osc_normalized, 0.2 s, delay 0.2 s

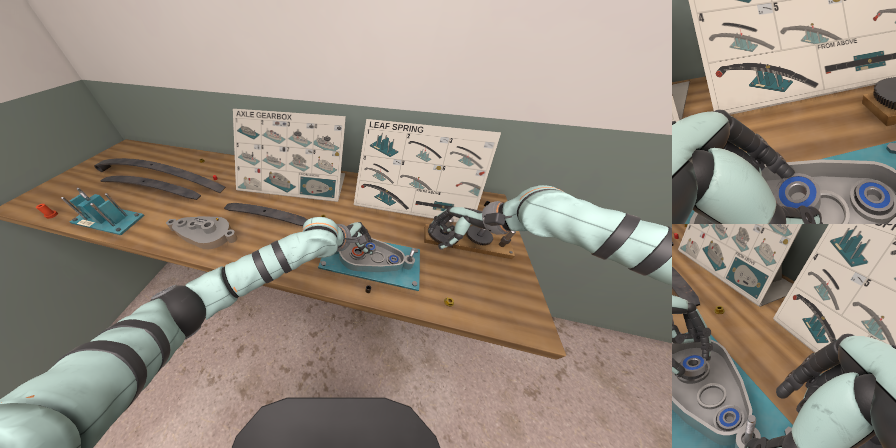R 480 -243 167, -15 50 -85, 98 18 -7, 24, tips 12 14 104, 13 65 105, 5 36 62. L 524 -95 79, -7 -61 -79, -99 11 0, 16, tips 14 -19 105, 12 -57 105, 5 -38 53. Base. Head 0 41. Camera 123 -2 589, 69 0 -73, 0 -100 0

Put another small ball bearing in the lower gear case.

[-0.031, -0.072, 0.059, 0.085, -0.034, -0.222, 0.42, 0.000, 0.000, 0.000, 0.000, 0.000, 0.000, 0.000, 0.000, 0.000, 0.005, -0.060, -0.047, 0.003, 0.006, -0.028, 0.96, 0.000, 0.000, 0.000, 0.000, 0.000, 0.000, 0.000, 0.000, 0.000, 0.000, 0.000, 0.000, 0.000, 0.000]
